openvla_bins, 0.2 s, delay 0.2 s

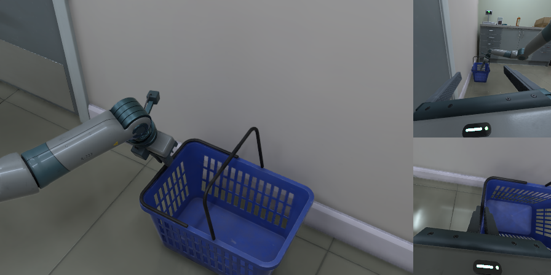R -107 55 1329, 21 37 91, 87 36 -35, 12. L -691 -364 1361, 87 41 -29, -47 48 -74, 128. Camera 1229, 1 -70 -72

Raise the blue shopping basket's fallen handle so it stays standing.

128 132 131 129 129 127 24 128 128 128 128 128 128 255
